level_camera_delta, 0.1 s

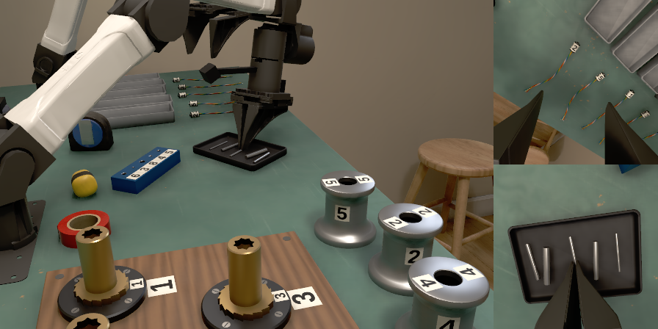R -16 311 801, -14 97 -20, -80 0 59, 3. L -101 195 1038, 2 100 0, -70 1 72, 75. Camera 329, -1 40 92, 100 3 0

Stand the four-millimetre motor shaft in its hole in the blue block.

R500500500500500500497
